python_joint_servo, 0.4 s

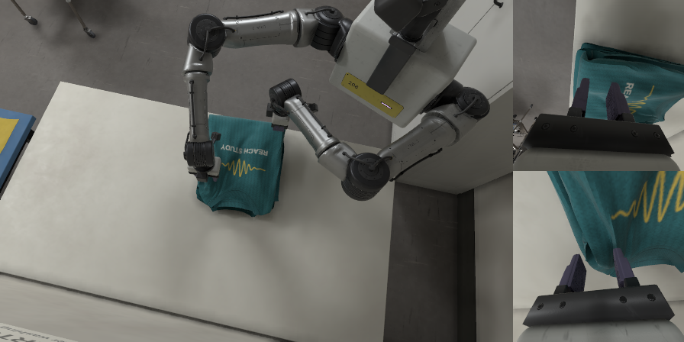R joints 104 41 -121 87 102 -68 12, 586 -284 124, 0 0 -100, -48 88 0, 46. L joints 93 -14 -95 98 92 -84 51, 303 -197 166, 0 1 -100, 88 48 0, 30. Torso joints 277. Base. Camera 787 30 1138, -29 -18 -94, -60 80 3
right.servo_j([1.809, 0.721, -2.120, 1.525, 1.781, -1.192, 0.213])
right.gripper.move(0.046)
left.servo_j([1.622, -0.243, -1.654, 1.717, 1.608, -1.475, 0.888])
left.gripper.move(0.030)
torso.move(0.277)
base.move(0.000, 0.000, 0.000)

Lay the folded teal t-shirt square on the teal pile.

right.servo_j([1.768, 0.720, -2.121, 1.514, 1.764, -1.168, 0.201])
